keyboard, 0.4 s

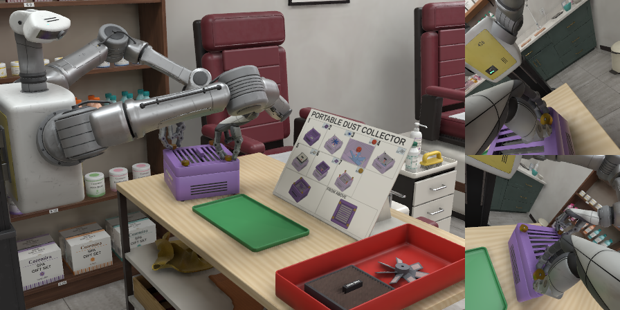R -18 535 1659, 1 100 -1, -89 1 46, 21, tips 15 31 135, 26 68 135, 6 68 135, -11 47 60. L -207 535 1787, 1 100 0, 79 -1 61, 20, tips 15 -32 135, 26 -69 136, 7 -67 136, -11 -43 71. Base. Camera 669, 0 31 95, 100 1 0

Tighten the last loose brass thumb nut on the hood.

R> d1 r1 q33 z7 thumb -2 -5 0 index 0 5 0 middle 0 6 0 ring 0 -1 1 L> f1 e34 x17 thumb 0 -9 -4 index -1 8 -2 middle 0 3 -2 ring 0 1 -3
